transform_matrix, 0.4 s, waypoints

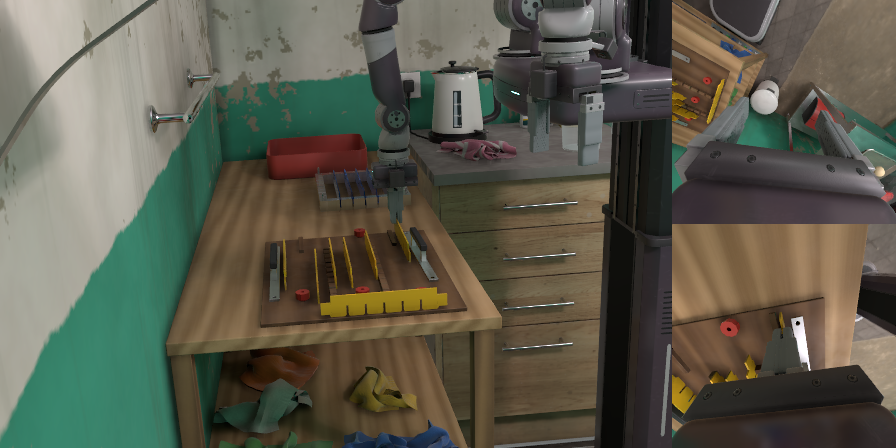R 354 -149 54, 0 0 -100, -100 0 0, 2. L 187 434 317, -1 0 -100, -35 94 0, 94. Base. Camera 560 1507 571, -4 -95 -30, -100 6 -6
right matrix: 0.004 -1.000 0.000 0.354 -1.000 -0.004 -0.001 -0.149 0.001 0.000 -1.000 0.054; gripper: 0.002
left matrix: -0.936 -0.351 -0.006 0.187 -0.351 0.936 -0.004 0.434 0.007 -0.001 -1.000 0.317; gripper: 0.094
base: 0.000 0.000 0.000

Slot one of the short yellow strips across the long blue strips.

right matrix: -0.014 -1.000 0.001 0.353 -1.000 0.014 -0.001 -0.157 0.001 -0.001 -1.000 0.113; gripper: 0.000
left matrix: -0.936 -0.351 -0.005 0.186 -0.351 0.936 -0.004 0.434 0.007 -0.002 -1.000 0.317
